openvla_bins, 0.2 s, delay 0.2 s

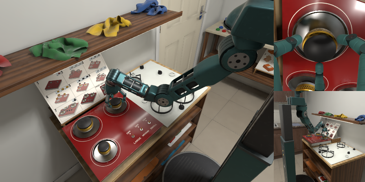R -135 60 1007, 5 74 67, 48 58 -66, 76, tips 0 -46 152, 40 23 153, -40 23 153. Base. Camera 834, -6 -74 -67

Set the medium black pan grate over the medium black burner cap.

138 117 122 128 128 128 186 128 119 128 136 132 128 120 132 128 128 128 128
